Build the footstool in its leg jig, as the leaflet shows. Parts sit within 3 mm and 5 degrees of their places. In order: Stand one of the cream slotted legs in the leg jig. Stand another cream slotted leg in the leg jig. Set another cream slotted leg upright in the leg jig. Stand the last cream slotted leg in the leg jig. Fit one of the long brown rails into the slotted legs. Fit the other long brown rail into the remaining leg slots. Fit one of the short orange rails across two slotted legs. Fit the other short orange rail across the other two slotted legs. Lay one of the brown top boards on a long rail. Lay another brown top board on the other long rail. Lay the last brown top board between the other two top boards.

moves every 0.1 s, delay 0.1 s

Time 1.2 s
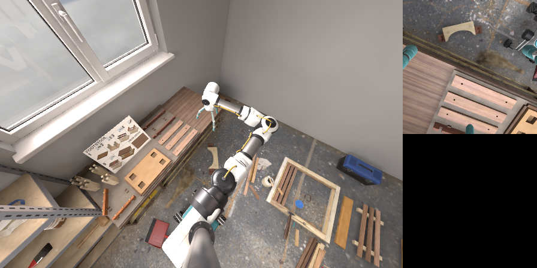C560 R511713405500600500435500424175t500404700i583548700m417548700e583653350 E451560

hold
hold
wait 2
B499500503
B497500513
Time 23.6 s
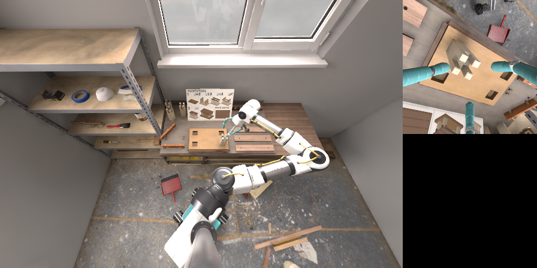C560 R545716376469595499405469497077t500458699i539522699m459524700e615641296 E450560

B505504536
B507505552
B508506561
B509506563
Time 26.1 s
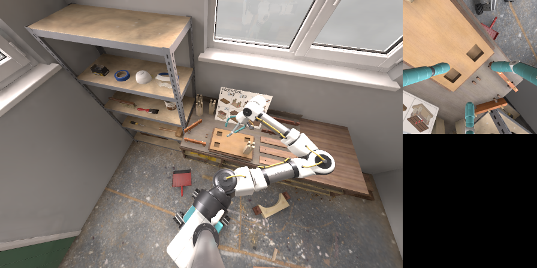C560 R549705373469595500405469497077t500458699i539522699m459524700e617639293 E450560

Re495522502
Re494521502
Re494522502
Re493521503
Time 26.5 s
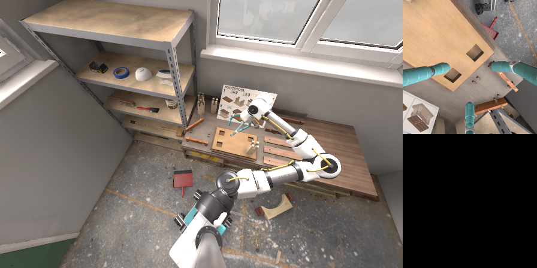C560 R553697369469595500405469497077t500458699i539522699m459524700e620637289 E450560

Re493521503
Re492520503
Re492520503
R499499499e492518503
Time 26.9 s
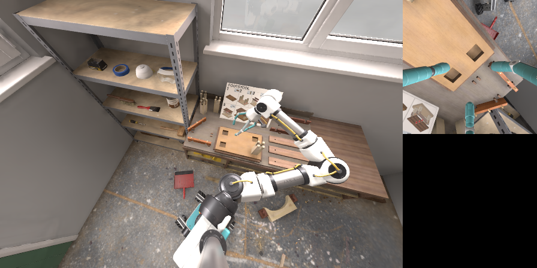C560 R559688365469595499405469497077t500458699i539522699m459524700e623635285 E450560

Re493515503
R499500499e494512503
Re496509503
hold
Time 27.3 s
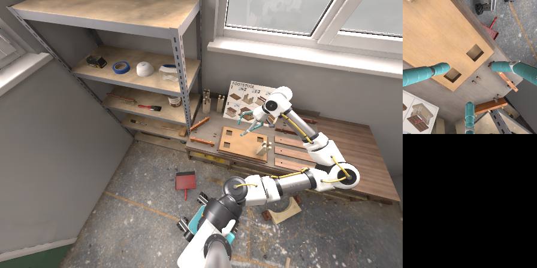C560 R564680360469595499405469497077t500458699i539522699m459524700e627632280 E450560

hold
hold
hold
R494501508t500493500i504502500m499501500
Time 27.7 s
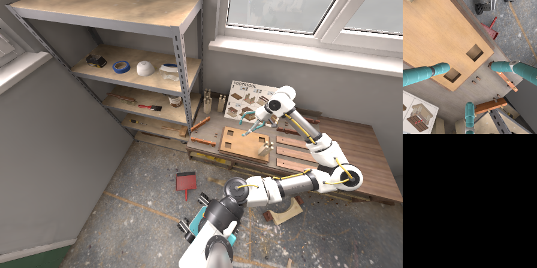C560 R566679359469595499405469497077t500458699i539522699m459524700e628631279 E450560

R487501518500499499500
R477502532502494498500i503502500
R469502541503489496500
R463502549505485495500
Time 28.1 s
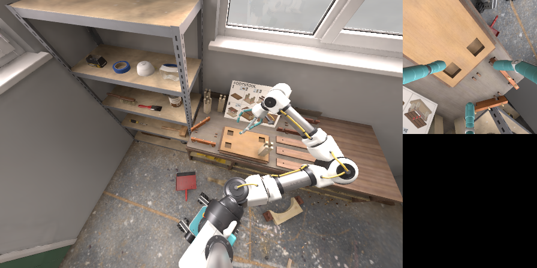C560 R562679365470595499405470494084t500451699i542524699m458524700e626631285 E450560

R459502553505483494500
R457502556506482493500
R457503557505481493500
R457503557505481493500
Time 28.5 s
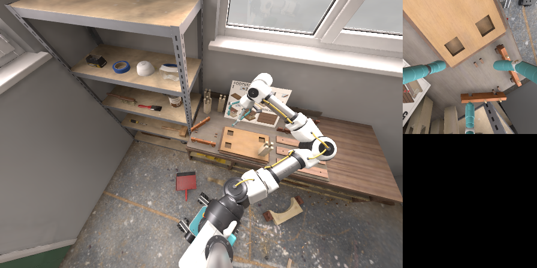C560 R550680382477597499406477475084t500451699i542524699m458524700e619632306 E450560

R457504557505480494500
R457505557505480494500
R460506555504481494500
R469506543503486495500
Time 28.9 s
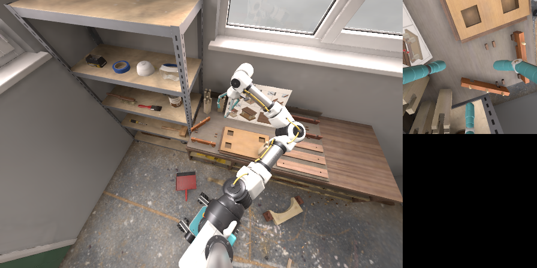C560 R537681401484599499413485454084t500451699i542524699m458524700e604641330 E450560

R477504529502490496500
R485501517502494497500
R489498513502495498500e477507516
R489498513501495498500e483496511
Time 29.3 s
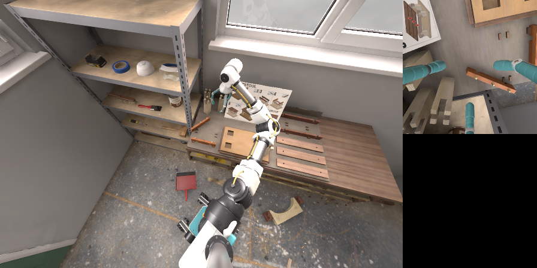C560 R529683411488599499418490444084t500451699i542524699m458524700e587655345 E450560

R490498513501495498500e485491509
R490499513501495498500e485492509
R489499514501495498500e482492510
R481500525502491497500e465493518
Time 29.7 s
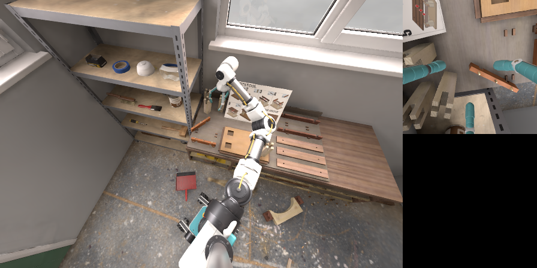C560 R526683415490600499421492439084t500451699i542524699m458524700e582653348 E450560

R471499539502486495500e444489524
R465498547502483494500e427487527
R463498549502483493500e417483525
R468500542502485494500e422482519
